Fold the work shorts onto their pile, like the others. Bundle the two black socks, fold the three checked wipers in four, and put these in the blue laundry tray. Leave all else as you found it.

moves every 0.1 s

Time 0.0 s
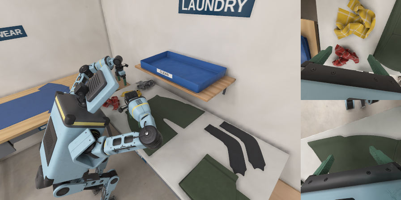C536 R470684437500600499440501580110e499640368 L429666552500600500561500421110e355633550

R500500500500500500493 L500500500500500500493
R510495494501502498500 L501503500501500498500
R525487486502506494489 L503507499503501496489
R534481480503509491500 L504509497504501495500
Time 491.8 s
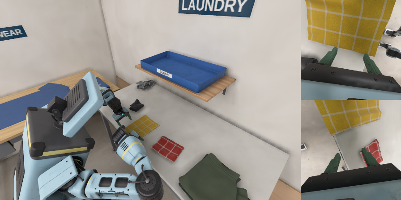C536 R474698399533586538570450551066e498647314 L446701453523597509425524438080e375641497

hold
hold
hold
hold
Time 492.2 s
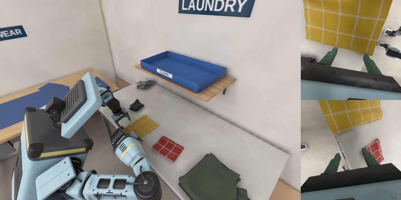C536 R474698399533586538571451551066e496647312 L446701453523597509425523438080e372641495

hold
hold
hold
hold
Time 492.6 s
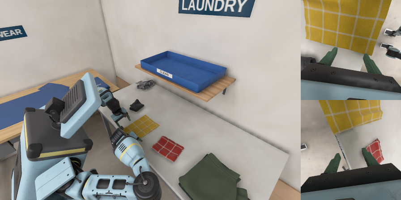C536 R474698398533586538571450551066e496647312 L445701453523597509425523438080e372641495

hold
R489504509501499499500 L492501493504498494495
R479509518503499498500 L485503486508497489490
R475510521503499498500 L481503484509497487500
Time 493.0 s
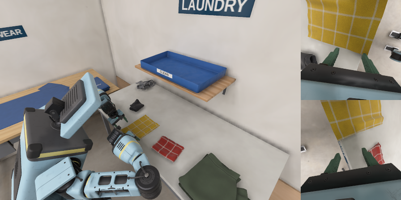C536 R470700402534585540569448550066e497648319 L442702450531594515429533438070e371641496

R475510521503499497500 L481503484509497486496
R475510521503498497500e497505540 L482503484509496486500
R477509519503498498500e494504537 L483503485508496488500
R486506511 L490502490505498493500
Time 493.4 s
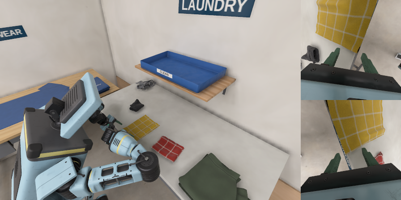C536 R458704412536582545566443550066e496650336 L433703443549582530443556440066e374641495

hold
hold
R500500500 L500500500500500500500
hold
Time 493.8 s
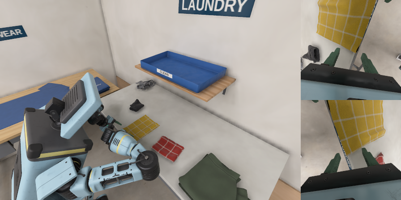C536 R458704413536581545566443549066e496651338 L433703442550581531444557440066e375642494

R500501500 L500501500
R501508500501500500500 L501508499
R503516500 L503515498
R504519501 L504518498499500500500
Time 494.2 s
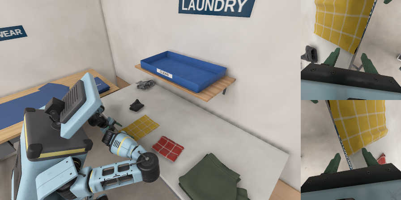C536 R458708413536581546566443549066e496653337 L434706442550581531444557440066e376644494

R505518502 L504518499499500499500e505510498
R506517503501500501500 L505517502
R507515504 L506516503
R505509503 L505510502
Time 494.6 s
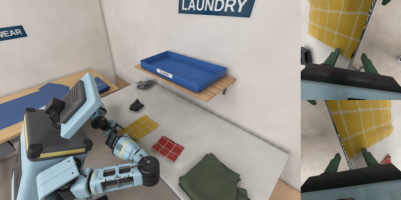C536 R461716414536581546567443548066e496658336 L436714443550581530444557440066e378649493

hold
hold
hold
R501500499500500500497 L501499501499500500497
R502499499500500500490 L502499502
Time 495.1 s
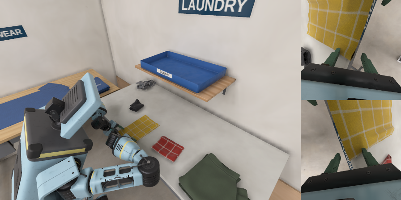C536 R461716414535581547566443548063e496659335 L437714443550581530444557440063e378649494

R502498500 L502499502499500500493
R502498501500500500490 L502498501500500500483
R501498501 L501497500
R500497500500500500488 L501497499500500500488
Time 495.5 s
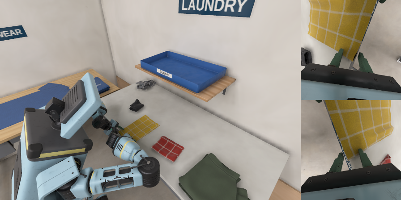C536 R462715414535581547566443548046e496658335 L438714443550581529444557439046e377649494

R499496499 L500497499
R498496499500500500488 L499496498500500500488
R497497498 L498496497
R496496497500500500490e499495502 L497496497500500500490
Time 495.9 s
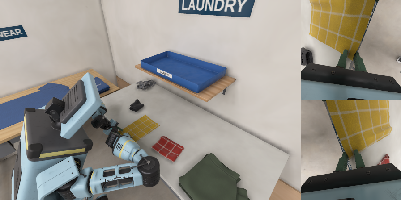C536 R461714414536581547566443548022e496658335 L437712442550581529444556439022e377648494

R496496498500500500489e501494500 L497496497
R497497498500500500497 L498496497500500500497
R498499499500500500494 L499498498
R500499500 L500499500500500500503
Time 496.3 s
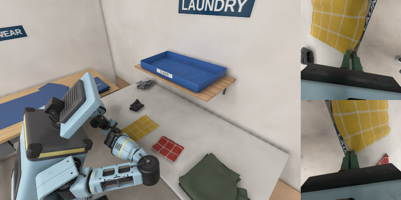C536 R460712413536581547566443548003e496656335 L436711441550581529444556439008e378647493

R500501500500500500508 L500500500
R500501500500500500495 L500500500500500500495
hold
hold
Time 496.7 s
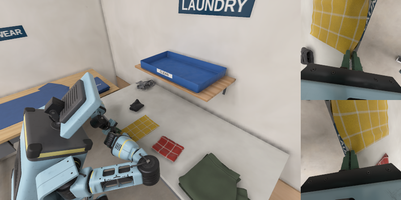C536 R460712413536581547566443548002e496656335 L436710441550581529444556439005e378647493

hold
R500500500
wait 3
R502490502497500504500 L502491502498501503500
R504481503494499507500 L504482504495501506500
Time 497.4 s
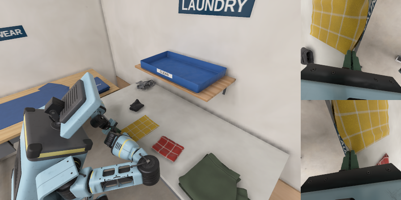C536 R461711413534582546568445549002e496655335 L437709442549583528443555439002e377646493

R505478505493498508500 L505479505493501507500
R506480505492498508500 L506481506493502507500
R506482506492498509500 L507483506492502508500
R507484507491498510500 L507484507491502510500
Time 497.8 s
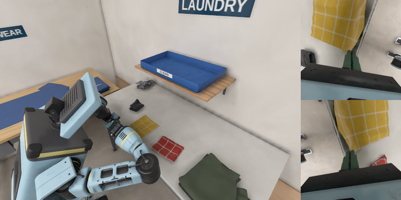C536 R463702415522591536572460556002e496648333 L439701444539590518436541435002e372641495

R507485508491498510500 L508485507491502510500
R507485508491498510500e498489507 L509486507491502510500e498494500
R509487508491498510500 L509487508491502510500e500494499
R509488508491498509500 L509488508491501509500
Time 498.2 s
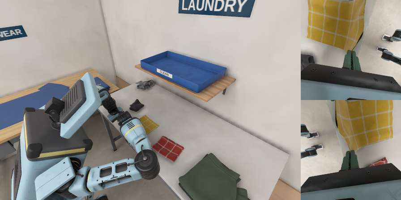C536 R467696419506597524575480563002e496644336 L443694447525597504429521433002e371638495

R505493506494499506500 L506493505494501505500
hold
hold
hold
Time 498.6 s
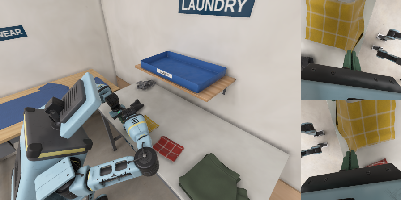C536 R468694420501598519575487564002e495644338 L444692449520598498427514433002e371638495

hold
hold
L500500500500500501500 B504500500
B516501500
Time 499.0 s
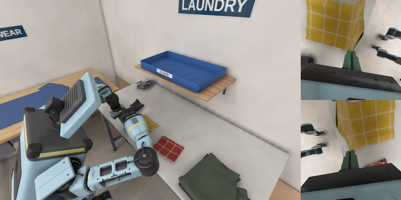C536 R468694420501598519575487564002e495644338 L444692449520598499427514433002e372638495

B532502500
B545503501
B552503501
B552503501
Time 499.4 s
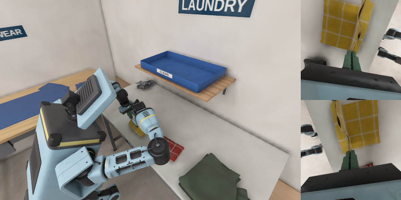C536 R482694432501598519575487564002e509644350 L458693461520598499427514433002e385638507

B546503501
B533502500
B517501500
hold
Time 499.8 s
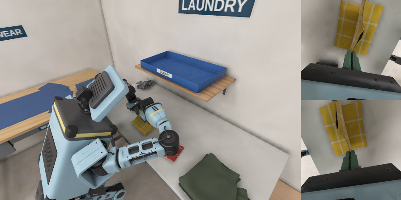C536 R494694443500598519575487565002e520644361 L470693472519598498427513433002e396638517

R497498497
hold
hold
hold
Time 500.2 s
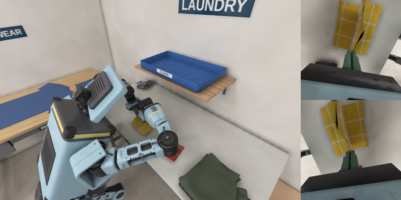C536 R493694442501598519575487565002e520644360 L469693471520598499427514433002e396638517

hold
hold
hold
hold
